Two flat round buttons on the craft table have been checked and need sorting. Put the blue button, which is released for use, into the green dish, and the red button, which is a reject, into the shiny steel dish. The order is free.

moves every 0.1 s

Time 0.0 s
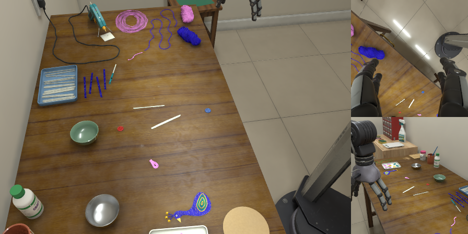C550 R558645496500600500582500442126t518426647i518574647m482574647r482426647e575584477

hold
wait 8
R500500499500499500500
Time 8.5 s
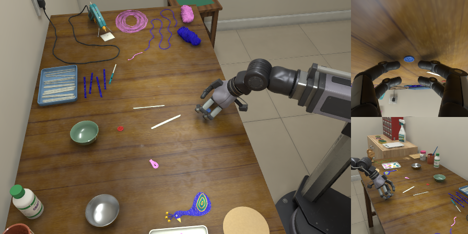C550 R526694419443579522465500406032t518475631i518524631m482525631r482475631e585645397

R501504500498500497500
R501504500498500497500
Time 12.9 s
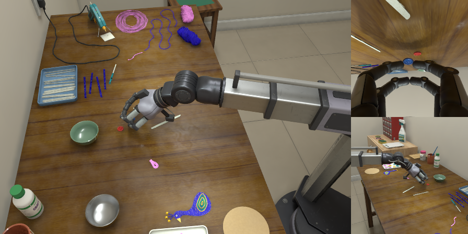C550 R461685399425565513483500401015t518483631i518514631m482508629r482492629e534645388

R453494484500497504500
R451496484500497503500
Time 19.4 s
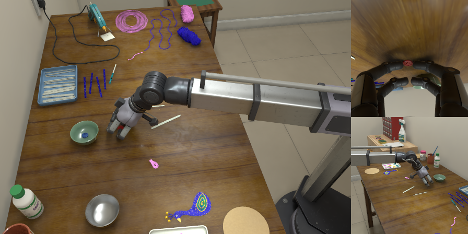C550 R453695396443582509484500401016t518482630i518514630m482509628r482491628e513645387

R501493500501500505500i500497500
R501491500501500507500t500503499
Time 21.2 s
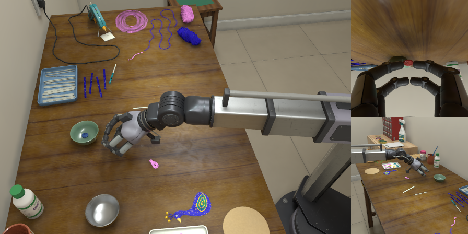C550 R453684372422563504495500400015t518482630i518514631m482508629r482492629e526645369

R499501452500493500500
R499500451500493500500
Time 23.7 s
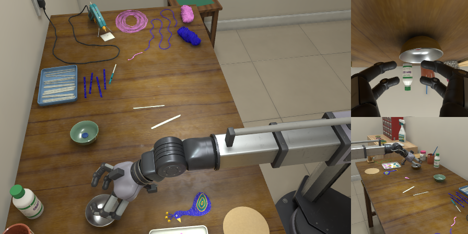C550 R454683330422562489514500401045t518469631i518530631m482530631r482470631e526645341

R509498546500506501500
R508500545500506500500
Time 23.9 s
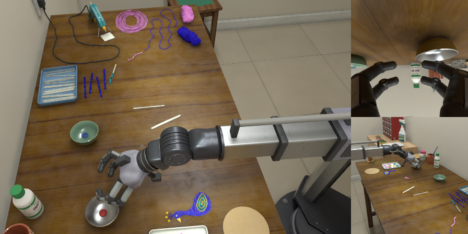C550 R455683340421561492510500401046t518469631i518531631m482531631r482469631e529645348

R508500541500505500500
R507500533500504500500
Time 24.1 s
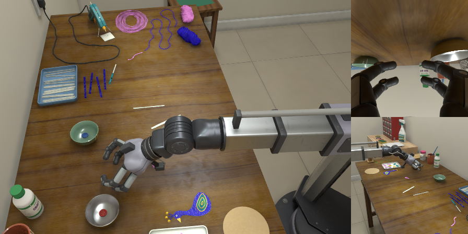C550 R457683350421561495506500400046t518469631i518531631m482531631r482469631e531645354

R504500524500504500500
R502500514
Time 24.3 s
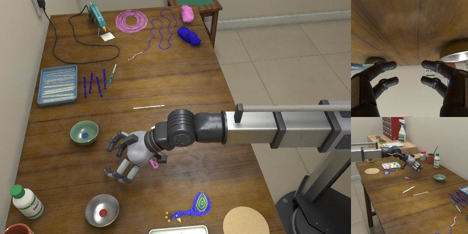C550 R458683355421561497504500400046t518469631i518531631m482531631r482469631e532645358

R501500508
hold
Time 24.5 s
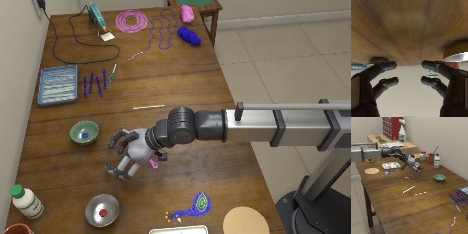C550 R458683357421561497503500400046t518469631i518531631m482531631r482469631e532645359

hold
hold
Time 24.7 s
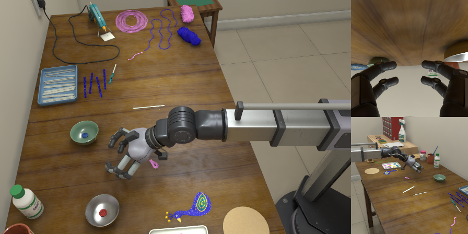C550 R458683357421561497503500400046t518469631i518531631m482531631r482469631e532645359

hold
hold
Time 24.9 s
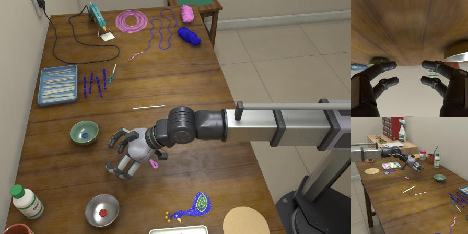C550 R458683357421561498503500400046t518469631i518531631m482531631r482469631e532645359

hold
hold
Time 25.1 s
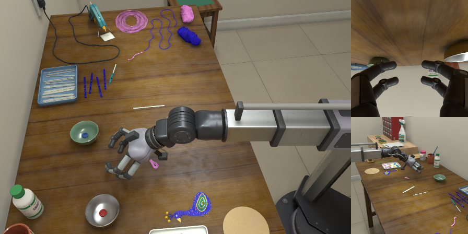C550 R458683357421561498503500400046t518469631i518531631m482531631r482469631e532645359

hold
hold
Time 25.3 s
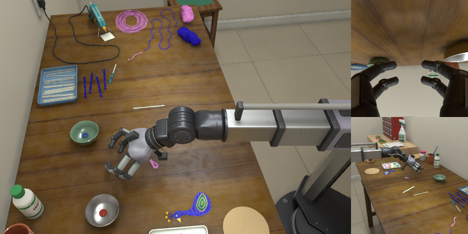C550 R458683357421561498503500400046t518469631i518531631m482531631r482469631e532645359

done
